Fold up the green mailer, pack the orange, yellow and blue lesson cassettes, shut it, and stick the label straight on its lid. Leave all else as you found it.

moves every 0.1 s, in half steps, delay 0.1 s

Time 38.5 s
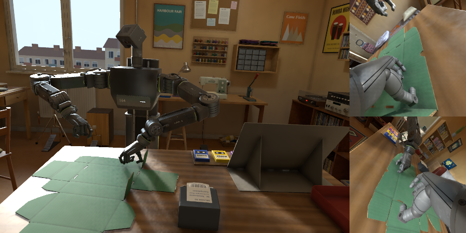C514 R400594503512598487592484465031t513510591i513569592m505537562r491533555l482533550e327542571 L457619497500600500596500527030t513490591i513431591m505463562r492466555l482467550e547552531

R488602501e509540491
R499590498 L503516500e485506489
R502566499
hold
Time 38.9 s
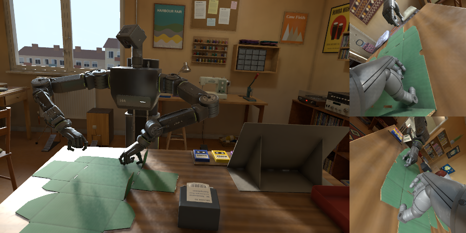C514 R396612503516597484593480470031t513510591i513569592m505537562r491533555l482533550e327549572 L457619497500600500596500527030t513490590i513431591m505463562r492466555l482467550e547552530

hold
R504504502 Li500501501
hold
hold
hold
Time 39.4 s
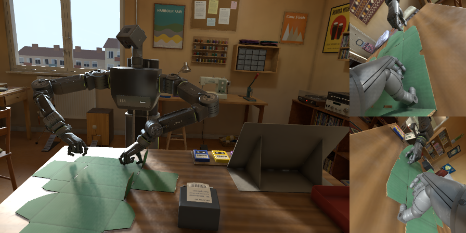C514 R396615503515597484593480470031t513510591i513569592m505537562r491533555l482533550e327550572 L457619497500600500596500527030t513490591i513431591m505463562r492466555l482467550e546552530

R503500500
R503500498
hold
Lt500500501
Li500500501
hold
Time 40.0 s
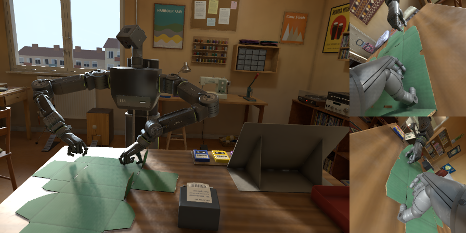C514 R396615503515597484593480470031t513510591i513569592m505537562r491533555l482533550e328550572 L457619497500600500596500527030t513490591i513431591m505463562r492466555l482467550e546552530

hold
R506514501 Lt499500500
R508524501
R511528502503502500500
R516520501
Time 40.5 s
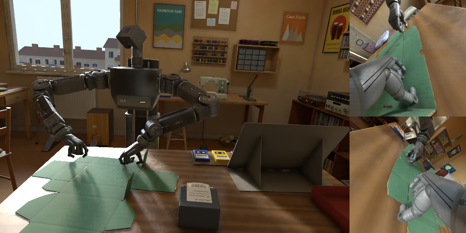C514 R396617503515597484593480470031t513510591i513569592m505537562r491533555l482533550e328551571 L457619497500600500596500527030t513490591i513431591m505463562r492466555l482467550e546552530

R519512499
R519506499
R516502498
R513502501499500498500
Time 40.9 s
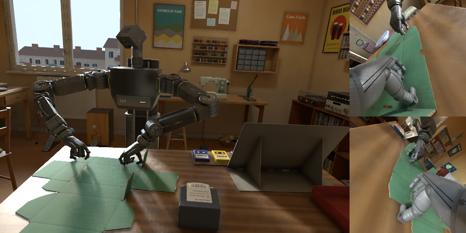C514 R398619503515598485593481469030t513510591i513569592m505537562r491533555l482533550e329552570 L457619497500600500596500528030t513490591i513431591m505463562r492466555l482467550e546552530

R508498501498500487500
R506494501496500473500t500501500
R503492500495500462500
R501490502494500457500 Lt498500500
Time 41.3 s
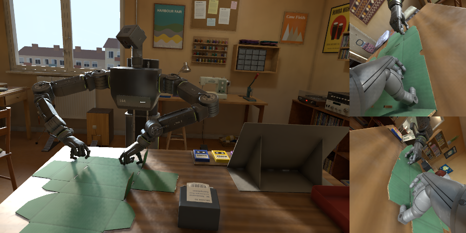C514 R399618503526595483590470469032t512508591i513569592m505537562r491533555l482533550e329555572 L457619497500600500596500528030t513490591i513432591m505463562r492466555l482467550e547552530

R500490500494500457500t501503499 Li499500500
R502488499495500462500t502503499
R503486500496500466500t502504499
R504484499495500472500 Lt499500500
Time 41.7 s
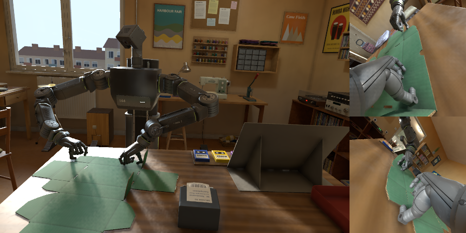C514 R399615503545587481582451471032t513508591i513569592m505537562r491533555l482533550e329562578 L457619497500600500596500528030t513490591i513432591m505463562r492466555l482467550e547552530

R507482500495502476500e509534516
R509482499496502481500t502504499e508530511 Li499499501
R513480501e507524507
R517478500t501504499e506516501
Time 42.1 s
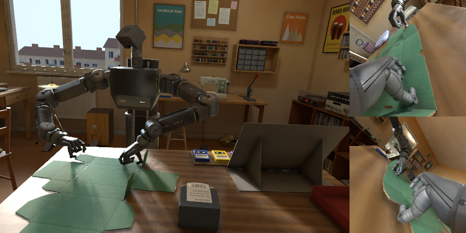C514 R398613503554581479576442471031t513509591i513569592m505537562r491533555l482533550e329565580 L457619497500600500596500528030t513490591i513432591m505463562r492466555l482467550e547552530

R522474499e506512498
R528472497t501504499e507512495 Lt499499500
R535466497e507510493
R541462495e505504487 Li499498501
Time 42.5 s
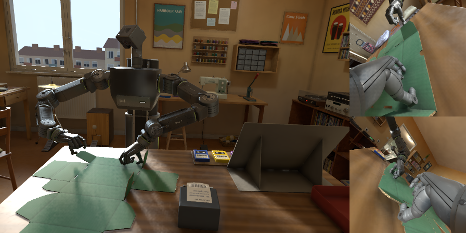C514 R400608503555581479575441471029t513511590i513569592m505537562r491533555l482533550e329566581 L457619497500600500596500528030t512491591i513432591m505463562r492466555l482467550e547552530

R548460495t501501499 Lt500499500
R554466493500500500500
R561476493501498509500t501498500 L501516502t500499500
R566490492502498520500t501497501
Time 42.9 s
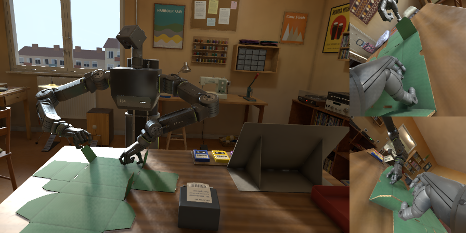C514 R407601502555581479576441471026t513514589i513569592m505537562r491533555l482533550e329564579 L457619497500600500596500528030t512490591i513431591m505463562r492466555l482467550e547552530

R569502493504500529500t501496501
R570514492504500534500t501494501
R569522493506500535500t501491502 Lt501499500
R566520492504500537500t500495501e534456420
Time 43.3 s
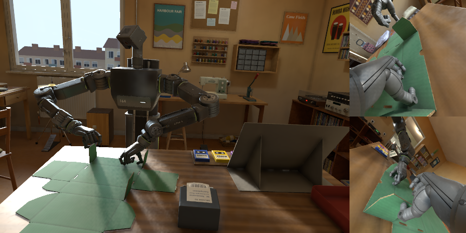C514 R418602500538590482586458470030t514510591i513569592m505537562r491533555l482533550e332558566 L457619497500600500596500528030t512490591i513431591m505463562r492466555l482467550e547552530

R563522495504500537500t500497500e539456421
R563530495504500537500
R560542494505500538500
R557552494503502539500t500501500
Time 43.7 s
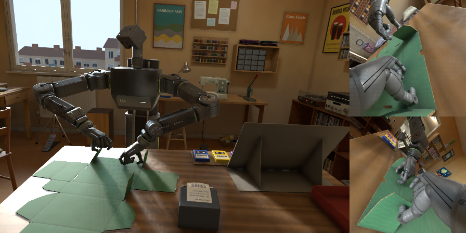C514 R426606499521596484592475470033t514507591i513569592m505537562r491533555l482533550e337553556 L457619497500600500596500527030t512490591i513431591m505463562r492466555l482467550e547552530

R547552496502502533500t499501499 Lt501499500
R532542497501502522500t499502499
R508512501501500512500
R485480503t500502499
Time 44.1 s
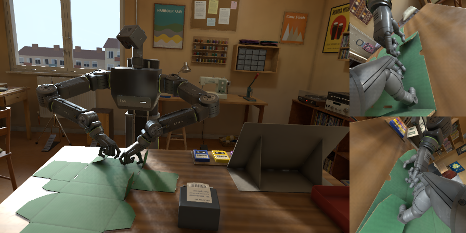C514 R433614498504599486595492469031t513509591i513569592m505537562r491533555l482533550e347553546 L458619497500600500596500527030t513490591i513431591m505463562r492466555l482467550e546552530

R463454507499500496500
R445444510499500488500
R434450510497500482500
R429462511499500481500t500499500
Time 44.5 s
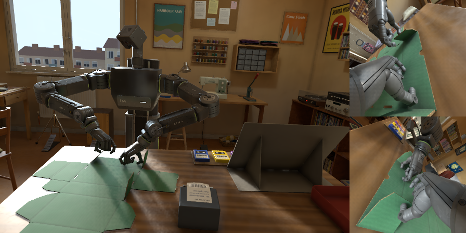C514 R426607499507599485594489469029t513511590i513569592m505537562r491533555l482533550e342550549 L457619497500600500596500527030t513490591i513431591m505463562r492466555l482467550e546552530

R427474511498500480500
R427478511499500481500
R435466509
R449452507
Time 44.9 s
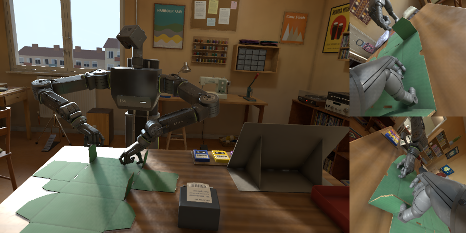C514 R414601501518597484592478469030t513510591i513569592m505537562r491533555l482533550e333549561 L457619497500600500596500527030t513490591i513431591m505463562r492466555l482467550e547552530

R471458504
hold
Lt500499500
R503500500500500500500
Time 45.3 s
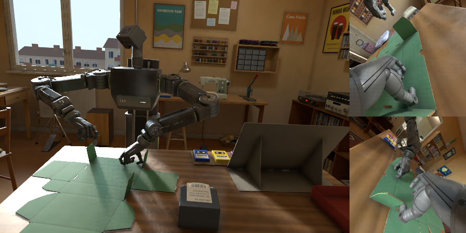C514 R409595502519597484592476469030t513510591i513569592m505537562r491533555l482533550e329546567 L457619497500600500596500527030t513490591i513431591m505463562r492466555l482467550e547552530

hold
Lt499499500
R496500483498502501500e503496493 L500500497500500500500
R484498453496506505500 L499472488
R472494419491510509500 L495458459494500499500
R463492396488512511500 L491460423489500498500t500501500i500500499
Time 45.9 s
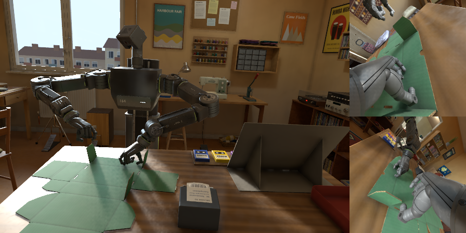C514 R407595499519597483592476468030t513510591i513569592m505537562r491533555l482533550e329546567 L457619496500600500596500527030t512489591i513431592m505463562r492466555l482467550e546552530

R459490384487514512500 L488478393485498496500t501501500i500501499
R453490376487516512500e538504443 L485492376483498497500
R454492373487516512500e545504439 L485496368482498496500
R453490372485516513500e549502438 L485498366482500496500
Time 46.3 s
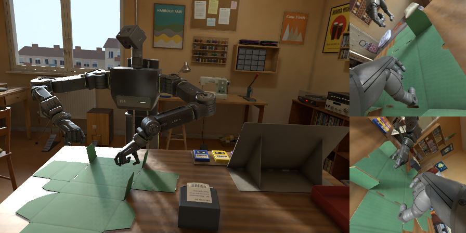C514 R400594480512596476591480463030t513510591i513569592m505537562r491533555l482533550e334546559 L455614481502600494596500528030t512490591i513431591m505463562r492466555l482467550e540550525

R454502378485516513500e557512435 L486496370481500494500
R456522384485516513500e564524437 L485496373480500497500
R465556407488512511500e565544446 L486498384482498496500
R477590440490508507500e557558462 L489498402483498497500
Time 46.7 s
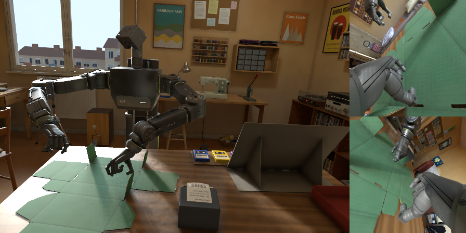C514 R392594458503595468589483457030t513510591i513569592m505537562r491533555l482533550e342546549 L452613458505599484596500528030t513490591i513431591m505463562r492466555l482467550e528551520

R491608474 L493512431
R498604494497504502500 L498530462
R502578503 L501544487494500499500
R502546506 L503546500
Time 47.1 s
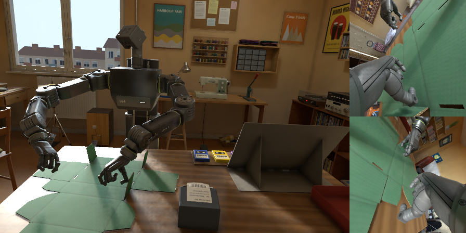C514 R388611450499594465588484455030t513510591i513569592m505537562r491533555l482533550e350557545 L451616443506597478596500528030t513490591i513431591m505463562r492466555l482467550e514556517

L502534506
hold
hold
L503516505
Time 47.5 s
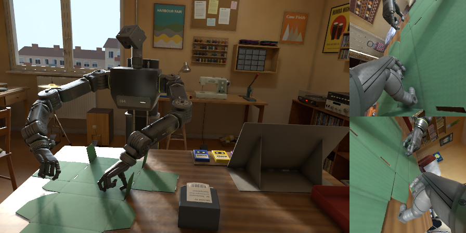C514 R388615450499594465587484454030t513510591i513569592m505537562r491533555l482533550e350558545 L450619443506597476596501528030t511489591i513431591m505463562r492466555l482467550e513557517

Lt502501500
R504500502
R504502502 Lt503501500i500501501
R507512500
R510524497
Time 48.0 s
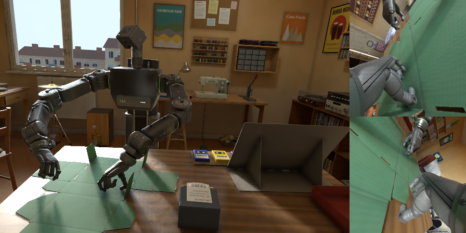C514 R388615450499594465587484454030t513510591i513569592m505537562r491533555l482533550e351558544 L450619443507597476596500528030t512490590i513431591m505463562r492466555l482467550e513558517

R515526497 Li500501502
R518520497 Lt504501501
R517510500
R518504502
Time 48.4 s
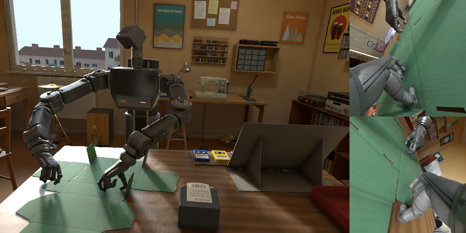C514 R390619449499594465587484454030t513510591i513569592m505537562r491533555l482533550e353560544 L450619443506597476596501528030t512490591i513431591m505463562r492466555l482467550e513558517

R517502503 Lt504501500
R513502501499500498500 L503516505
R508498501498500487500
R506494501496500473500 Lt505501500
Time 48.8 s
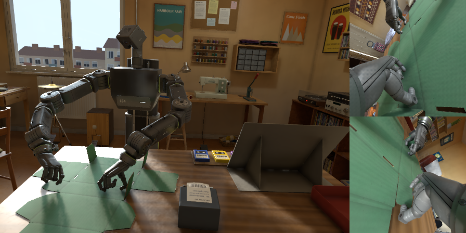C514 R392619449499593464587484454031t512509591i513569592m505537562r491533555l482533550e354561543 L450619443506597476596501528030t512490591i513432591m505463562r492466555l482467550e513558517

R502492503496500463500t502501500
R501490502494500460500
R501488502494500460500t502502500
R502486503494500460500
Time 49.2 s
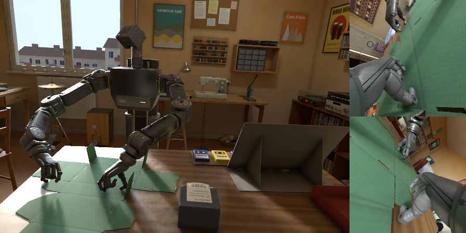C514 R392617449517591462583466455032t512508591i513569592m505537562r491533555l482533550e354566545 L450619443506597476596501528030t512490591i513432591m505463562r492466555l482467550e513558517

R502486503494500465500t502503499 Li500500502
R505484504496500471500 Lt506501500
R507482503497500478500t502504499 Lt506500500i500499502
R510480503497500482500t503504499
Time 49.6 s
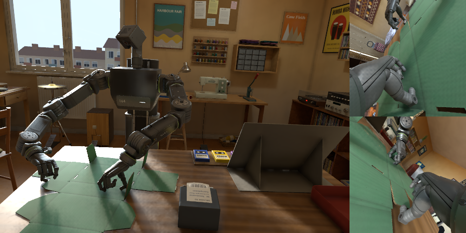C514 R391614449535585460574449456032t512508591i513569592m505537562r491533555l482533550e355572548 L450619443506597476596501528030t512490591i513432591m505463562r492466555l482467550e513558517

R513478501t503504498e510496490
R516476501t504504498
R522472499
R524470500
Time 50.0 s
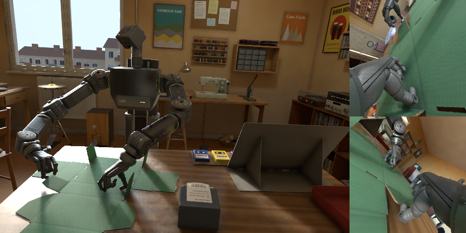C514 R392611449539583459572445457029t512511590i513569592m505537562r491533555l482533550e355571548 L450619443506597476596501528030t513490591i513432591m505463562r492466555l482467550e513558517

R533464498
R539460497
R547458496 Li500498502
R554462496500500500500t503499500 Li500498501
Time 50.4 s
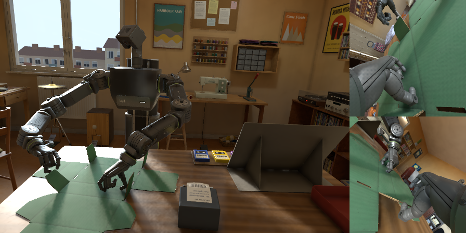C514 R397604449539583459572445457027t513513590i513569592m505537562r491533555l482533550e353568547 L450619443506597476596501528030t513490591i513432591m505463562r492466555l482467550e513558517

R560474494501502512500t503498500
R561484496503500522500t501498500
R564496494505500531500t500498500e522454465 Lt504502500
R564506494504500534500e528452460 Li499499502
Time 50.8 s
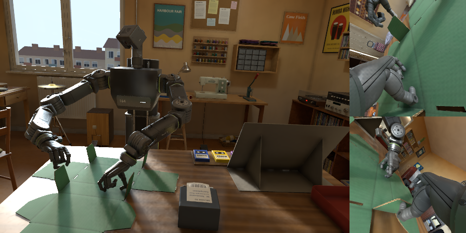C514 R405601448532586460575451456029t515512590i513569592m505537562r491533555l482533550e353565545 L451619443506597476596501528029t513489591i513431591m505463562r492466555l482467550e513558517

R565514495504500537500t499498500
R564520496504500537500 Lt504502500
R564524496504500537500t499499500 Lt504502500
R561530496504500537500
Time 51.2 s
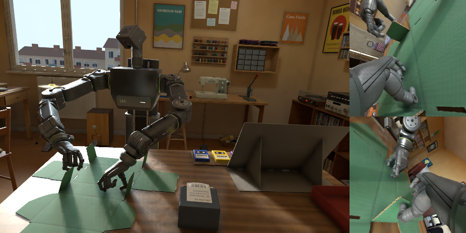C514 R415603446514592463584468455031t514510591i513569592m505537562r491533555l482533550e358556539 L450619443506597476596501528030t513490591i513432591m505463562r492466555l482467550e513558517

R561540496503500539500t499499500 Lt504502500
R556550497505500541500
R546552499504500534500
R532542500503500522500t500501500 Li499498502
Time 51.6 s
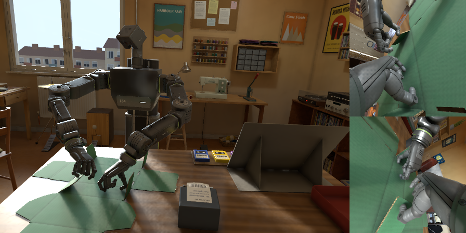C514 R424611445492593465589491455031t513509591i513569592m505537562r491533555l482533550e371549531 L450619443506597476596501528030t513490591i513432591m505463562r492466555l482467550e513558517

R508512504501502512500e523498491
R487480507t500501499e491486501 Li499497502
R465454510499500496500e459480512 Lt503502500i499497501
R447442511499500488500
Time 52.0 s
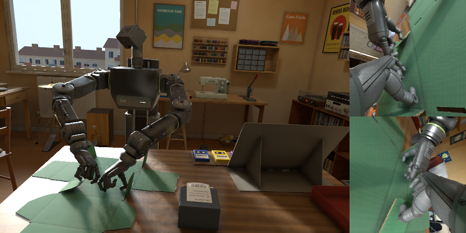C514 R423611445488593466589495454030t513510591i513569592m505537562r491533555l482533550e371546530 L450619443506597476596501528030t513490591i513432591m505463562r492466555l482467550e513557517

R434448510497500482500
R429460511497500482500
R425472512497500482500 Lt503503500
R425476512497500482500t500499500
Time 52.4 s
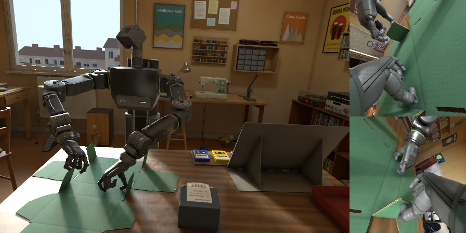C514 R413603446496593464588486454030t513510591i513569592m505537562r491533555l482533550e362545534 L450619443506597476596501528030t513490591i513432591m505463562r492466555l482467550e513557517

R434466510498500487500 Li499497502
R449452507
R472458505500500497500 Li499496502
R488474504
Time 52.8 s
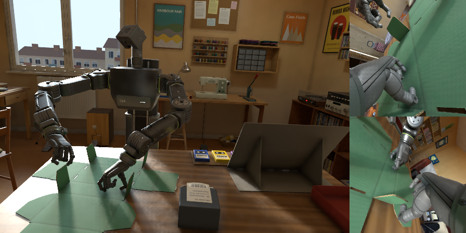C514 R402597448503593463587479454030t513510591i513569592m505537562r491533555l482533550e353547540 L450619443506597476596501528030t513490591i513432591m505463562r492466555l482467550e513557517

hold
hold
R504500502
Li499495502
R495498513502498499500 L505500511503502500500
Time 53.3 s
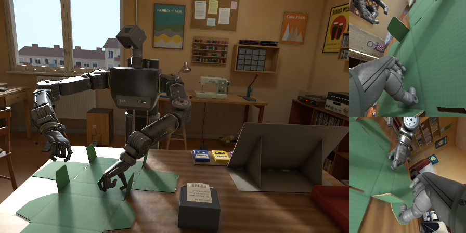C514 R401595448503593464587479454031t513510591i513569592m505537562r491533555l482533550e351546541 L450619443506597476596501528030t513490591i513432591m505463562r492466555l482467550e513557517

R474496533504496499500e475502520 L506474518504504499500
R452494556506494498500e452500539 L507458537510514500500
R433490578508492497500e437500557 L509458560516524501500t499499500i500499500
R425486591509490496500e434502566 L513472584522534504500t497498500i500503499
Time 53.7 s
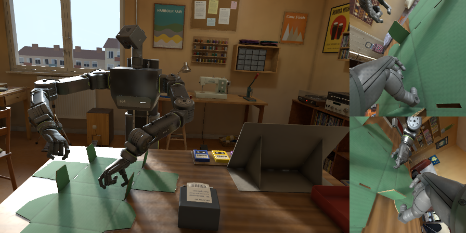C514 R395595455505594466587480456031t513510591i513569592m505537562r491533555l482533550e344545547 L451615447505598481598499522034t516492591i512427593m505463562r492466555l482467550e518555517

R420486594509488496500 L516486592525538504500i501504498
R420490594510488497500 L516494592527540503500e511506505
R419494592510488497500 L514498586527538503500e505504504
R425512588512490496500 L511510571523530501500
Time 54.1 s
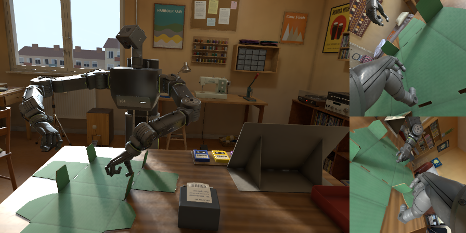C514 R381593470509595471590480461031t513510591i513569592m505537562r491533555l482533550e333544560 L453613462501600494600499501030t513490591i513431591m505463562r492466555l482467550e524555519

R433540578510492497500 L508532546
R451570559508494497500 L506546523
R471592535 L503548508
R490596517 L502536503501502502500
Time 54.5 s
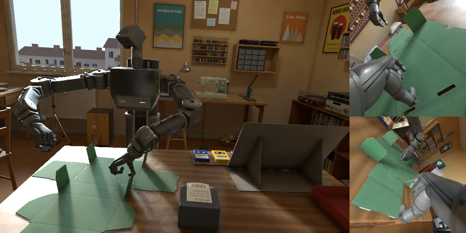C514 R372602481512596476591480463031t513510591i513569592m505537562r491533555l482533550e328548569 L454619467500600500600500493030t513490591i513431591m505463562r492466555l482467550e524558520

R499590508503498500500e519542482
R502566503e518530480 Lt499500500
R503540500 L502516503t499500500
hold
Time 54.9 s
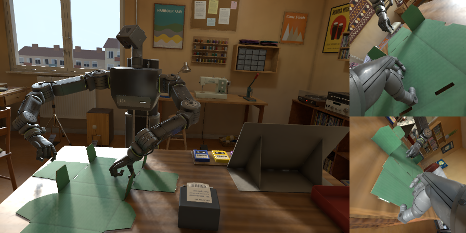C514 R371613482512597477591480464031t513510591i513569592m505537562r491533555l482533550e330553568 L454619467500600500600500492030t513490591i513431591m505463562r492466555l482467550e523559520

hold
hold
hold
R502512499 Lt500501500
R503524498 Li499500501
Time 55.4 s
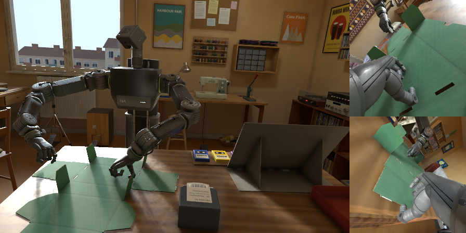C514 R371615482512597477591480464031t513510591i513569592m505537562r491533555l482533550e330553567 L454619467500600500600500492030t513490591i513431591m505463562r492466555l482467550e523559520

R508528497
R513522498
R516510498
R519504499
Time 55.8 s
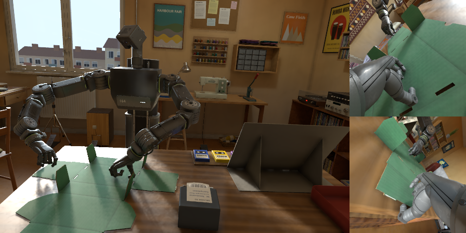C514 R372619481512597477591480464031t513510591i513569592m505537562r491533555l482533550e331555566 L454619467500600500600500492030t513490591i513432591m505463562r492466555l482467550e523559520

hold
R512502499499500498500
R507498500498500487500t500501500
R503494500496500473500t501501500
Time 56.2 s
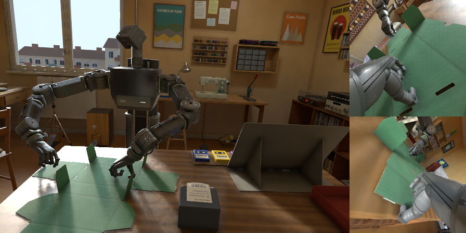C514 R374618481513596476591479464032t512509591i513569592m505537562r491533555l482533550e332556566 L454619467500600500600500492030t513490591i513432591m505463562r492466555l482467550e523559520

R501490502496500463500t501502500 Li499498501
R500490500494500460500
R500488500494500460500t501503499
R501488502494500460500e521552505
